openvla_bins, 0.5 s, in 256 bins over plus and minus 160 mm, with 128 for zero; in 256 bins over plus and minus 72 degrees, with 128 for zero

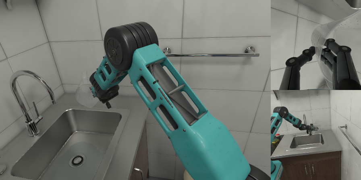R -185 -8 887, -33 -6 94, -85 45 -26, 0, tips 0 -6 121, 19 12 122, 0 6 122, -19 8 122. Camera 604, -8 -87 -48

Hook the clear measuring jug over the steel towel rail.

187 96 103 105 138 135 0 128 128 128 128 128 128 128 128 128 128 128 128
